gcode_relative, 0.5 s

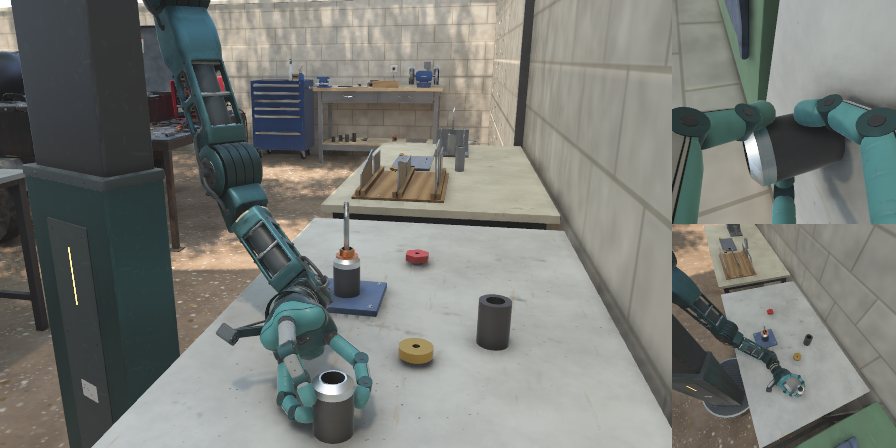R -175 -499 40, -60 -71 -36, 58 -9 -81, 39, tips 0 -16 150, 15 9 149, -43 25 152. Base. Camera -617 -855 419, 77 57 -28, 59 -81 -1

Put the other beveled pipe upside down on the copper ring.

G91 G1 X5.5 Y6.1 Z44.1 A0.0 B0.0 C0.0 S21.5
M100 (thumb) 0.0 -1.3 0.2
M100 (index) 0.7 1.7 0.9
